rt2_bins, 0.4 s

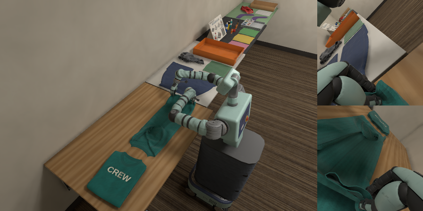R 615 -170 84, 0 0 -100, 13 99 0, 0, tips 13 32 105, 18 44 105, 5 45 105. L 416 -176 84, 0 0 -100, -14 99 0, 0, tips 12 -29 104, 18 -41 105, 3 -41 107. Base. Camera -93 1117 1302, 41 -61 -68, -83 -56 0

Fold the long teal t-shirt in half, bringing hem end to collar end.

0 128 149 160 128 128 128 255 128 128 128 128 128 128 128 128 128 128 148 160 128 128 128 255 128 128 128 128 128 128 128 128 128 128 128 128
